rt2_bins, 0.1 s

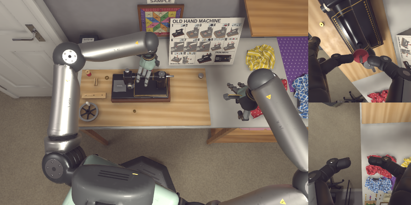R 544 -269 379, 0 0 -100, 89 45 0, 30, tips 0 -25 129, 23 102 129, 0 23 131, -23 103 129. L 616 172 258, 3 2 -100, 99 -10 3, 23, tips 0 23 129, 23 -79 145, 0 -18 130, -23 -78 145. Base. Camera 154 -66 1199, 31 14 -94, 40 -92 -1

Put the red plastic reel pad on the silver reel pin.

0 128 128 128 128 128 128 193 128 128 128 128 128 128 128 128 128 128 128 128 128 128 126 128 128 128 238 128 128 128 128 128 128 128 128 128 128 128 128 128 128 128
